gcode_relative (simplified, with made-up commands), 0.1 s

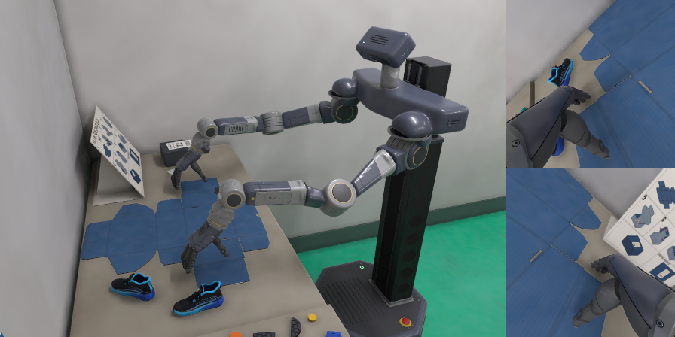R 715 -246 17, -14 1 -99, 99 -5 -14, 96, tips 15 -12 123, 21 106 124, 4 106 125, -13 107 122, -28 104 102. L 739 233 16, -14 1 -99, -99 5 14, 96, tips 15 12 123, 21 -106 124, 4 -106 125, -13 -107 122, -28 -104 102. Base. Camera 862 1205 816, -24 -86 -46, -96 28 -2

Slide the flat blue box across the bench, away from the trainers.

T1 G91 G1 X0.2 Y0.4 Z-4.0
T2 G91 G1 X-0.4 Y-0.6 Z-4.2
